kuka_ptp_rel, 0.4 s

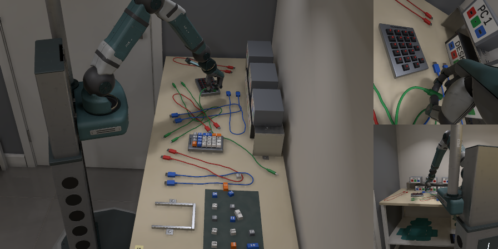R joints -19 34 112 6 -10, 554 178 59, -11 -15 -98, 88 44 -17, 0, tips 17 35 106, 22 54 108, 6 45 63. Torso joints 665. Base. Camera 18 -1475 1184, 19 78 -60, 97 -24 0

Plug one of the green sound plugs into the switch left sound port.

PTP_REL {A1 1.03, A2 4.49, A3 5.12, A4 -17.25, A5 17.83}
SET_thumb({thumb_x 1.1, thumb_y -1.1, thumb_z 0.9})
SET_index({index_x -0.3, index_y 1.3, index_z 1.2})
